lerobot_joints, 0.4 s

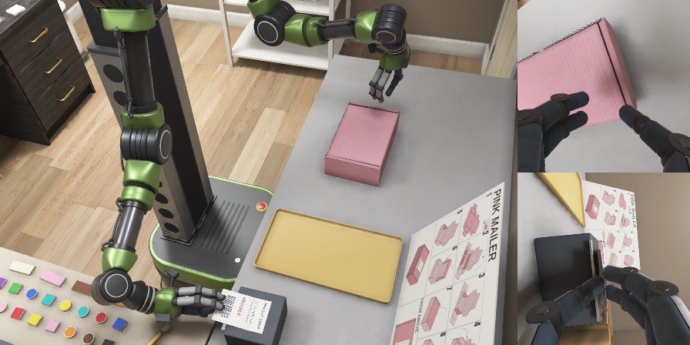R joints 80 11 65 49 -87 -106, 367 -584 85, 95 30 0, 0 0 100, 0, tips 0 -7 145, 12 7 146, -12 6 147. L joints -11 21 89 -25 -100 -115, 584 140 146, -12 -21 -97, 46 85 -24, 32, tips 0 25 145, 12 -24 146, -12 -24 146. Torso joints 694. Base. Camera 715 -1003 1096, -29 60 -75, 93 35 -9
{"right_j1.pos": 80.4, "right_j2.pos": 11.4, "right_j3.pos": 64.8, "right_j4.pos": 49.4, "right_j5.pos": -87.0, "right_j6.pos": -105.5, "right_grip.pos": 0, "right_thumb_x.pos": 0.0, "right_thumb_y.pos": -6.9, "right_thumb_z.pos": 145.0, "right_index_x.pos": 11.5, "right_index_y.pos": 7.5, "right_index_z.pos": 146.4, "right_middle_x.pos": -11.5, "right_middle_y.pos": 6.4, "right_middle_z.pos": 146.8, "left_j1.pos": -10.6, "left_j2.pos": 21.0, "left_j3.pos": 89.0, "left_j4.pos": -25.2, "left_j5.pos": -100.4, "left_j6.pos": -114.8, "left_grip.pos": 25, "left_thumb_x.pos": 0.0, "left_thumb_y.pos": 25.1, "left_thumb_z.pos": 145.4, "left_index_x.pos": 11.5, "left_index_y.pos": -23.9, "left_index_z.pos": 146.3, "left_middle_x.pos": -11.5, "left_middle_y.pos": -23.9, "left_middle_z.pos": 146.3, "t1.pos": 694.0, "forward.pos": 0.0, "left.pos": 0.0, "turn_left.pos": 0.0}

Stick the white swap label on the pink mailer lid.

{"right_j1.pos": 81.6, "right_j2.pos": 9.2, "right_j3.pos": 75.8, "right_j4.pos": 46.5, "right_j5.pos": -93.5, "right_j6.pos": -99.2, "right_grip.pos": 0, "right_thumb_x.pos": 0.0, "right_thumb_y.pos": 2.7, "right_thumb_z.pos": 140.5, "right_index_x.pos": 11.5, "right_index_y.pos": -0.5, "right_index_z.pos": 142.4, "right_middle_x.pos": -11.5, "right_middle_y.pos": -1.6, "right_middle_z.pos": 142.8, "left_j1.pos": -10.6, "left_j2.pos": 21.0, "left_j3.pos": 88.9, "left_j4.pos": -25.2, "left_j5.pos": -100.4, "left_j6.pos": -114.8, "left_grip.pos": 25, "left_thumb_x.pos": 0.0, "left_thumb_y.pos": 25.0, "left_thumb_z.pos": 145.5, "left_index_x.pos": 11.5, "left_index_y.pos": -23.7, "left_index_z.pos": 146.3, "left_middle_x.pos": -11.5, "left_middle_y.pos": -24.6, "left_middle_z.pos": 146.4, "t1.pos": 694.1, "forward.pos": -0.1, "left.pos": 0.0, "turn_left.pos": 0.0}
